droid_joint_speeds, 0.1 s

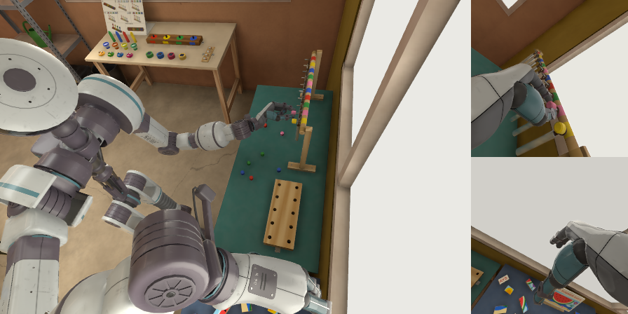R joints 112 49 -66 95 -105 96 -138, 710 -264 745, 0 0 -100, 100 0 0, 119, tips 21 -14 152, 30 130 154, 6 130 155. L joints 5 16 14 114 -41 -38 142, 649 526 328, 100 2 -1, 2 -100 0, 6, tips 21 -40 153, 24 -77 154, 9 -55 79. Torso joints 560. Base. Camera 717 -313 1253, -24 50 -83, 96 26 -13

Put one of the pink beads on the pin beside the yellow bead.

[0.02, 0.00, 0.01, 0.00, 0.00, 0.01, 0.00, 0.00, 0.000, 0.000, 0.000, 0.000, 0.000, 0.000, 0.000, 0.000, 0.000, 0.08, 0.00, -0.02, -0.06, 0.00, 0.00, -0.01, 1.00, 0.000, 0.000, 0.000, 0.000, 0.000, 0.000, 0.000, 0.000, 0.000, -0.004, 0.000, 0.000, 0.00]
